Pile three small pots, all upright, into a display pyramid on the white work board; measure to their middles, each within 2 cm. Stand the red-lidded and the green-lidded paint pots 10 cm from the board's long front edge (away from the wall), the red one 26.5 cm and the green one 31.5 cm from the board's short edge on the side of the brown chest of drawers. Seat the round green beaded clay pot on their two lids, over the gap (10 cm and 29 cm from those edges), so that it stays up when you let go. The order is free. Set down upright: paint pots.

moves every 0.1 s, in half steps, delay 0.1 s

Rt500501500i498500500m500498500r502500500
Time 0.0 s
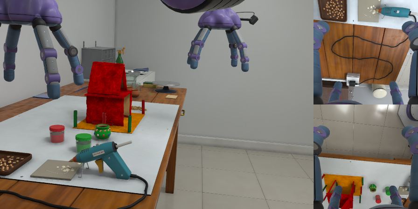C513 R550521510500600500427500432196t500390679i609500679m500609679r391500679 L437527405500600500573500568195t500610679i610500679m500390679r390500679

Rt500505501i499500499m500492502r508500502
Rt500528508i499500499m500482505r518500505
Rt500528507i498500499m500482504r518500504
Rt500528505i496500500m500482503r518500503
Rt500520502i495500501m500482503r518500503
Rt500516501i494500501m500482502r518500502
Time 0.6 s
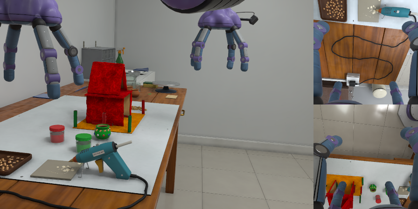C513 R550521510500600500427500432149t500421686i605500678m500589684r411500684 L437527405500600500573500568195t500610679i610500679m500390679r390500679

Rt500512499i494500500m500482501r518500501
Rt500508498i495500500m500482500r518500500
Rt500507498m500483499r518500499
Rt500509496m500486498r518500498
Rt500510496m500490498r518500497
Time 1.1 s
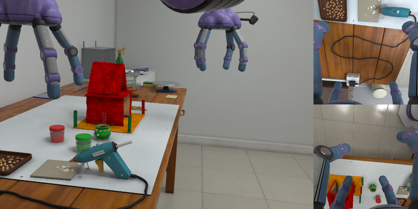C513 R550521510500600500427500432098t500442685i598500679m500559685r441500685 L437527405500600500573500568195t500610679i610500679m500390679r390500679

Rt500510495m500493497r517500496
Rt500507496m500494497r517500495
R497502499499504503500m500495498r517500495
R484508501493516514500t500502499m500495497r516500494
R472516501488530525500r516500493
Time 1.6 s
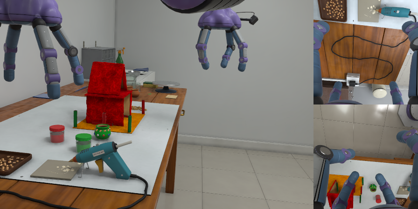C513 R549521510498600499425498434074t500455679i598500679m500548681r468500678 L437527405500600500573500568195t500610679i610500679m500390679r390500679

R465522501485536529500r515500492
R461520499484536530500r515500492
R458522501482538531500r514500491
R448528505477548534500r514500490
R441534508472554538500r513500490
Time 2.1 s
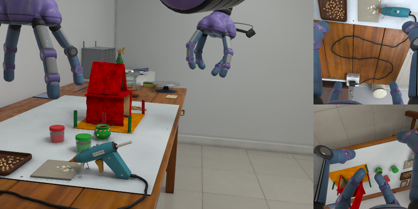C513 R538526510470595490412468465070t500455679i598500679m500545679r491500666 L437526405500600500573500568195t500610679i610500679m500390679r390500679

R437534510469558537500r513500489
R439532509466558536500r512500489
R438526505465558537500r511500488
R442522502464556536500r510500488
R448518501465546530500r510500487
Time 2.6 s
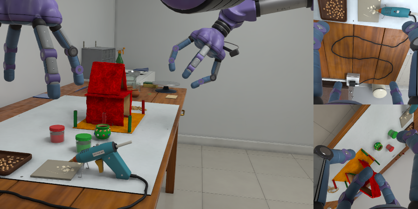C513 R522533512436576489424439525070t500455679i598500679m500545679r510500649 L437527405500600500573500568195t500610679i610500679m500390679r390500679

R456514498472534526500r509500487
R473508499484518515500r508500487
Rr507500486
Rr507500486
Rr505500487
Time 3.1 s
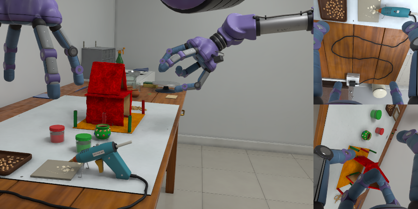C513 R514535511423564491441436549070t500455679i598500679m500545679r523500628 L437526405500600500573500568195t500610679i610500679m500390679r390500679

Rr503500490
R487504494497506499500r501500493
R467508490491514497500r500500494
R450510485486520497500
R438514486486522497500
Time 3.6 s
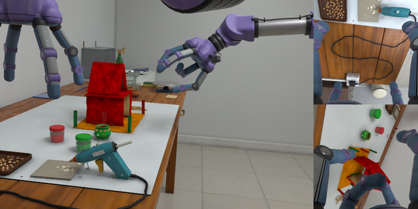C513 R510536510424564493444439556070t500455679i598500679m500545679r526500614 L437527405500600500573500568195t500610679i610500679m500390679r390500679

R433516482486524497500
R427516481484524498500
R419516479483526497500
R413520476483528497500
R401522474481532496500
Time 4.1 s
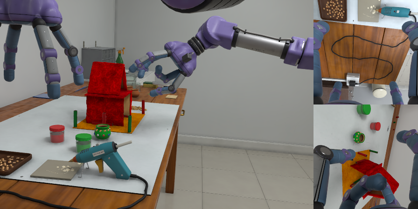C513 R490541506424565499456450575070t500455679i598500679m500545679r526500613 L437526405500600500573500568195t500610679i610500679m500390679r390500679

R394524469477536498500
R387524469477538498500
R385526468477538498500
R387530469478538500500
R389536470478538500500
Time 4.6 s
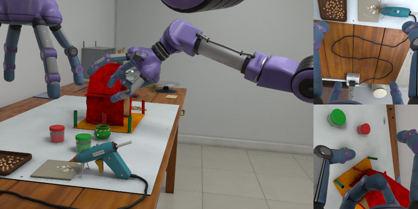C513 R462547498427568508482470594070t500455679i598500679m500545679r526500613 L437527405500600500573500568195t500610679i610500679m500390679r390500679

R392542470478538500500
R394544469479538502500
R403546473479538502500
R417546476479538504500
R437538481482534505500
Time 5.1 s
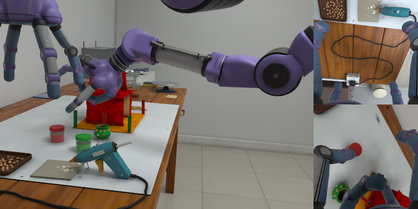C513 R434558491431570518515490598070t500455679i598500679m500545679r526500613 L437527405500600500573500568195t500610679i610500679m500390679r390500679

R458530487485528503500
R478516495491518501500
R493508500
hold
hold
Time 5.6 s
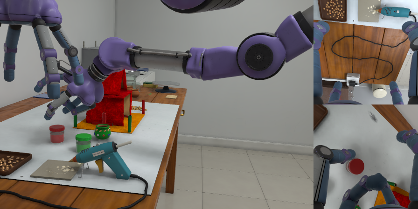C513 R426564489433571522532500595070t500455679i598500679m500545679r526500613 L437526405500600500573500568195t500610679i610500679m500390679r390500679

hold
hold
R501524497
R499546496
R499560496
R501556497
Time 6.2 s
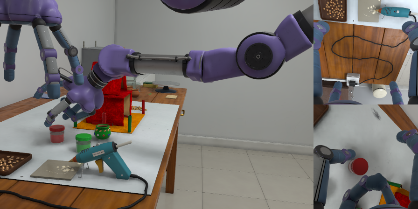C513 R426570489433571522532500595070t500455679i598500679m500545679r526500613 L437527405500600500573500568195t500610679i610500679m500390679r390500679

R502548499
R500532500
R500516500
hold
hold
